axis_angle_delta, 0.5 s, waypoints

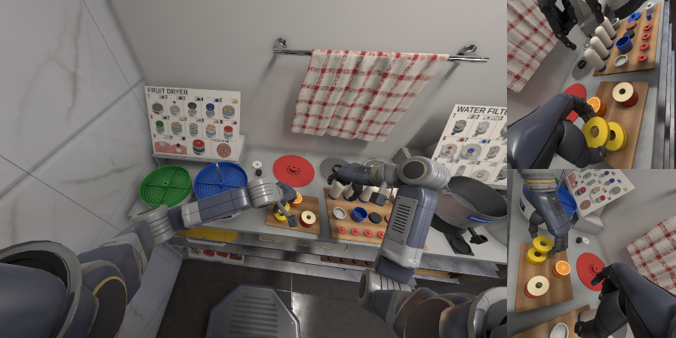R 465 -264 993, 6 -3 -100, 72 70 2, 46, tips 15 5 125, 15 88 125, 6 43 74, -10 40 66, -22 40 59. L 436 -77 903, 6 3 -100, -69 72 -2, 50, tips 15 -14 125, 24 -79 125, 6 -78 125, -10 -41 58, -21 -40 53. Base. Head 5 50. Camera 110 6 1500, 64 6 -77, 9 -100 0

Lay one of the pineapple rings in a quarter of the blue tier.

right rotation: -1.00 -0.04 -0.02 0.1; gripper: 4.6; thumb: 0.0 0.0 -0.1; index: 0.0 0.0 0.0; middle: 0.0 0.0 0.0; ring: 0.0 0.0 0.0; little: 0.0 0.0 0.0
left position: 2.8 7.1 9.3; rotation: 0.71 0.69 0.10 0.2; gripper: 3.5; thumb: 0.0 -0.4 0.0; index: -0.1 0.2 0.0; middle: 0.0 0.3 0.0; ring: 0.0 0.0 0.1; little: 0.0 0.0 0.1
head: 0.1 -0.2
